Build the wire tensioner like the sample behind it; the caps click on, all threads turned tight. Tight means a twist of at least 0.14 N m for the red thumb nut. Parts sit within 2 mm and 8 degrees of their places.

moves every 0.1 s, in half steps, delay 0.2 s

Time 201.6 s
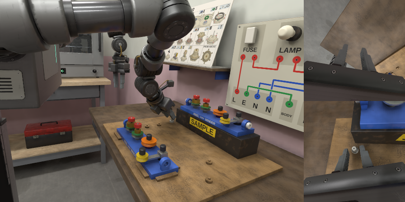C515 R530571447553571547567500425028e514479370 L463550493500600500583500444034e431454538

R503504503500500500472
R501502502
R501502502
hold
hold
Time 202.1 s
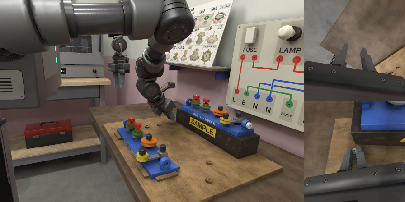C515 R531573448553571547567500425011e514481370 L463550493500600500583500444034e431454538

hold
R500500498
R501488496497498497500
R502476490489494495500
R505466474478488490500
R509466455467480485500
R513472439455474482500e491456494
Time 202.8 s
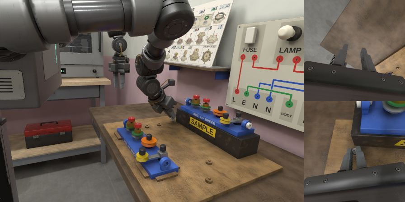C515 R531569446553572545569494428011e513478371 L463550493500600500583500444034e431454538

R515478432447472480500e490462498
R518484430443468481500
R515490432440466485500e491476504
R515494434439466487500e490482508
R515496434439464489500e494492509
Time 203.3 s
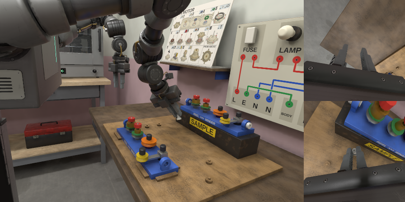C515 R535563429557579525580455461011e510466370 L463550493500600500583500444034e431454538

R514498436436464492500e495496511
R514500436437464494500e491496518
R514502436437464496500
R514504436436464500500
R514506436437466503500
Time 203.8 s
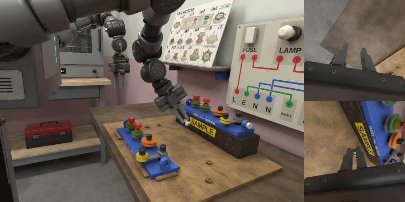C515 R539562412560580498579442521011e509463372 L463550493500600500583500444034e431454538

R515510434439466505500
R515516432440468507500
R515522432444470510500
R513528441450474510500
R510534453458480510500
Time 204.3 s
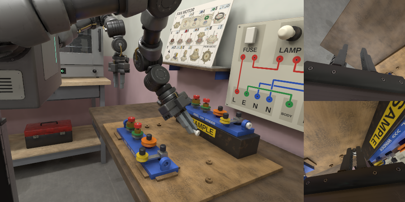C515 R544565393561574472565473571011e506464378 L463550493500600500583500444034e431454538

R505530470471486507500
R502526486483492504500
R501518496491496502500
R500512498
R500508500
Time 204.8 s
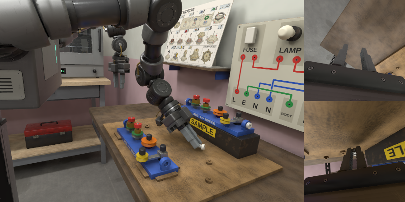C515 R545573385561568460555500583011e507473383 L463550493500600500583500444034e431454538

R498506500
hold
R500502500
hold
R500500500
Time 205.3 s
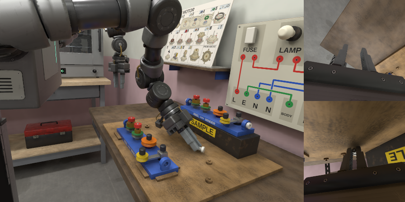C515 R545575384561568460555500584011e507475384 L463550493500600500583500444034e431454538

R500498500500500500515
hold
hold
hold
R500500500502500500500
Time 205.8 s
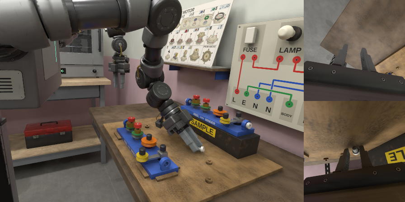C515 R546575384561568460555500584026e507475384 L463550493500600500583500444034e431454538

R500490500505500505500
R500480498509500513505
R506476493517500529500e531460403
R508476492528500544500e547474349
R518478488533500548500e539484341
